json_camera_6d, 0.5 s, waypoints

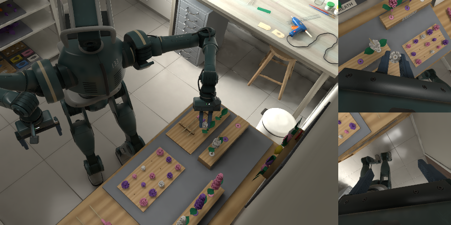R -453 94 1096, -8 57 82, -85 38 -35, 110. L 155 53 1328, -4 92 40, -100 0 -10, 24. Base. Camera 1369, 8 -57 -82
{"right": {"position": [-0.453, 0.094, 1.096], "rotation": [0.514, 0.725, -0.459, -0.854, 0.382, -0.353], "gripper": 0.110}, "left": {"position": [0.155, 0.053, 1.328], "rotation": [0.090, 0.398, -0.913, -0.995, -0.005, -0.100], "gripper": 0.024}, "base": [0.000, 0.000, 0.000]}

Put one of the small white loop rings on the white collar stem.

{"right": {"position": [-0.453, 0.095, 1.096], "rotation": [0.514, 0.725, -0.459, -0.854, 0.382, -0.354], "gripper": 0.110}, "left": {"position": [0.192, 0.040, 1.324], "rotation": [0.093, 0.393, -0.915, -0.995, -0.005, -0.103], "gripper": 0.021}, "base": [0.000, 0.000, 0.000]}
